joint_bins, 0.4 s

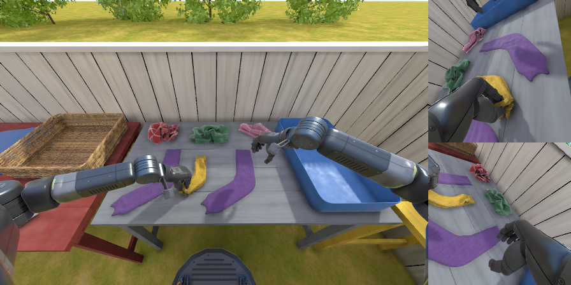R joints 65 58 -66 116 62 -63 28, 468 -193 932, 0 0 -100, 87 50 0, 50, tips 15 14 125, 21 80 125, 4 79 125, -13 80 122, -27 82 109. L joints 62 53 -86 118 55 -50 20, 389 130 810, -6 6 -100, -64 77 8, 0, tips 14 -38 125, 22 -51 126, 4 -51 125, -13 -47 122, -28 -49 109. Torso joints 294. Base. Head 0 43. Camera 94 0 1386, 70 0 -71, 0 -100 0

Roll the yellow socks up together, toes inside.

128 128 128 128 128 128 128 134 128 128 128 128 128 128 128 128 128 128 128 128 128 128 128 152 94 124 104 162 69 126 2 128 128 128 128 128 128 128 128 128 128 128 128 128 128 128 128 128 128 128 128 128
